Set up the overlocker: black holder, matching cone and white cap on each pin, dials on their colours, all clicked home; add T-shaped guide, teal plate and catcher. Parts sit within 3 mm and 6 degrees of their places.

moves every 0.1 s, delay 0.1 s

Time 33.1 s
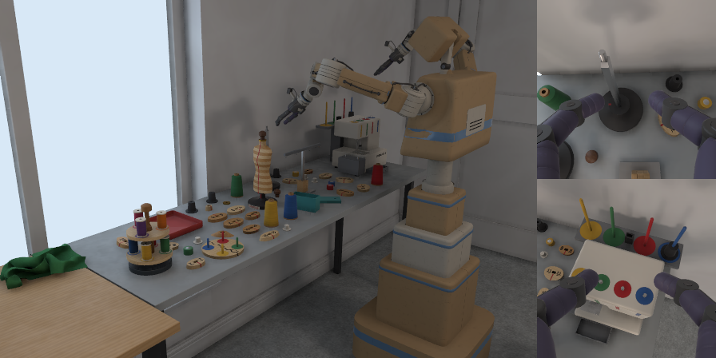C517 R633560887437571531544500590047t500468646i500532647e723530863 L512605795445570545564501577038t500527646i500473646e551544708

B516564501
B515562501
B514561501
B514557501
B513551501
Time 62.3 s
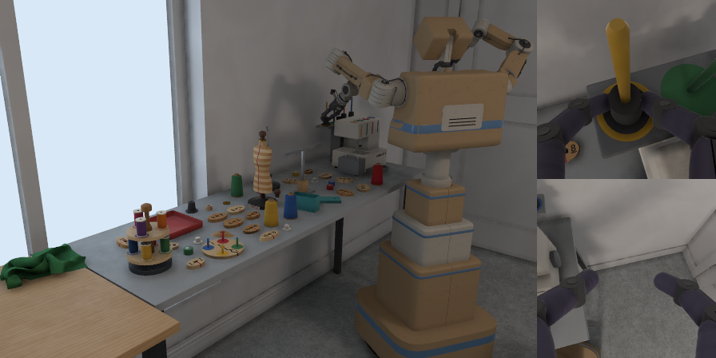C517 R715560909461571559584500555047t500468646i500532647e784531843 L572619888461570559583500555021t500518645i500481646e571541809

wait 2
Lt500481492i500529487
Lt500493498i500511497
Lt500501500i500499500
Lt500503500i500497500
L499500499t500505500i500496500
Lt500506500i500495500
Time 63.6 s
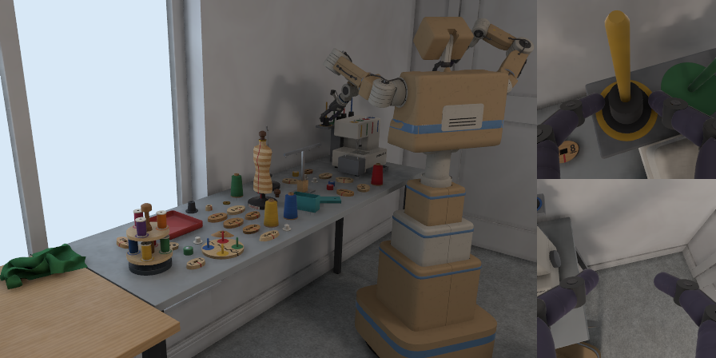C517 R715560909461571559584500555047t500468646i500532647e784531843 L572618888461571559583500555037t500527646i500473646e571541809

L507474483500503500500
L511474469500507500500
L507468464500511500500
L500460466499513500500
L493455472499513500500
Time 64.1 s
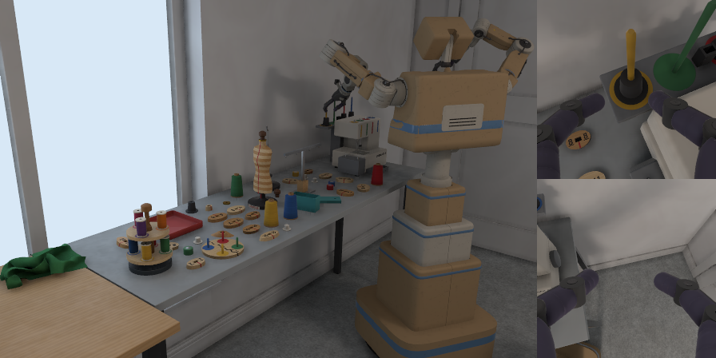C517 R715560909461571559583500555047t500468646i500532647e784531843 L575602876469570564590500544037t500527646i500473646e565532798

L488452476500514500500
L485450479500515500500
L484450482499515500500e482498455
L483451483499514500500e488498462
L484453484500512500500e492499470
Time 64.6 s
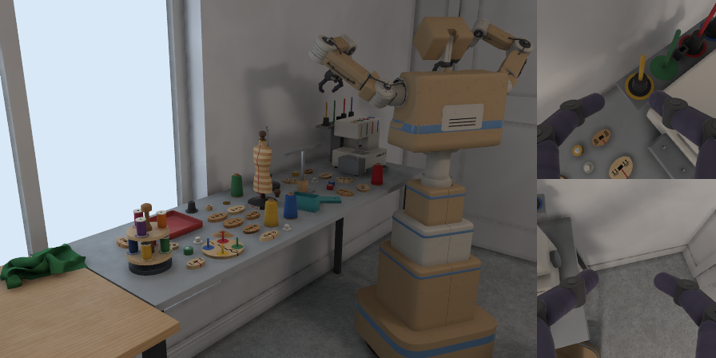C517 R715560909461571559583500555047t500468646i500532647e784531843 L570579865485570569598500521037t500527646i500473646e552527772

L486462486500509500500e496500479
L489473488500506500500e499499487
L494486493500503500500
hold
L501499499
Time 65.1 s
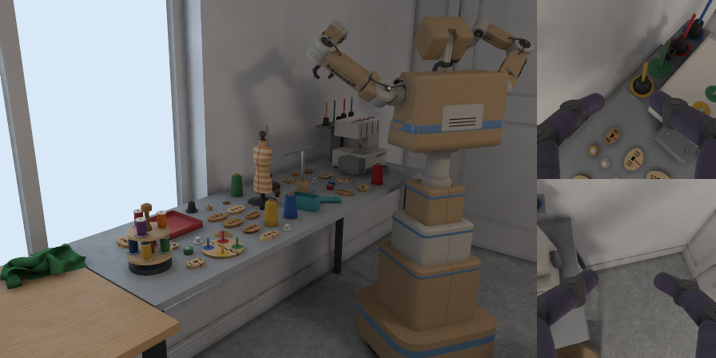C517 R715560909461571559583500555047t500468646i500532647e784531843 L563562859496570571600500506037t500527646i500473646e549527760

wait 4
L501498499
hold
hold
hold
B499501501
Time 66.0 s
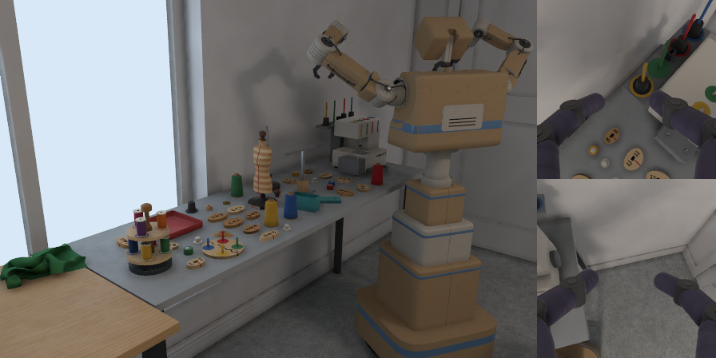C517 R715560909461571559584500555047t500468646i500532647e784531843 L563562859496571571600500506037t500527646i500473646e549526760

B498506505
B495514510
B492521515
B490527520
B488534525
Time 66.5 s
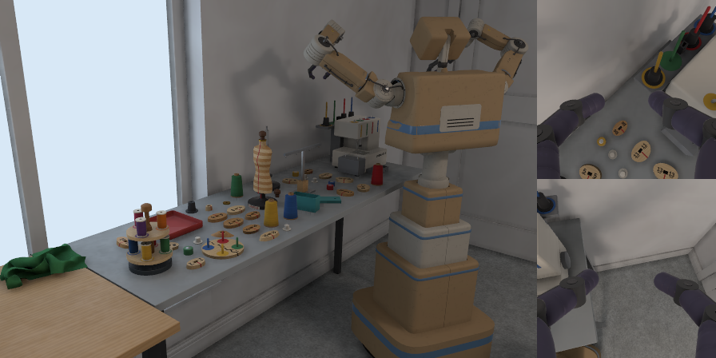C517 R704560906459571558581500558047t500468646i500532647e777530843 L555562850493571571600500510037t500527646i500473646e545527753

B485539529
B483544532
B481549536
B480551538
B479554540
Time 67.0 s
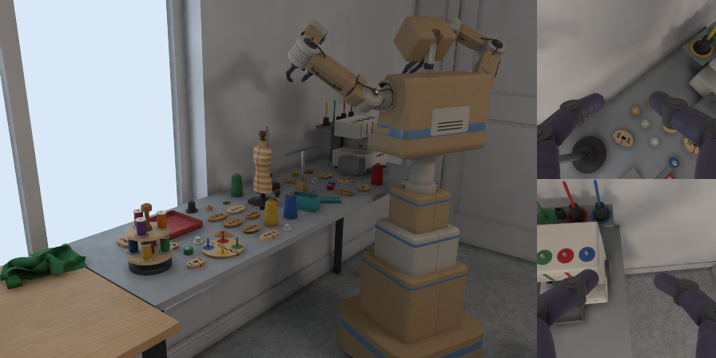C517 R668560891452571552574500567047t500468646i500532647e750531838 L526562818485570569598500522037t500527646i500473646e529527722

B478557543
B477558543
B478557542
B478556542
B478555541
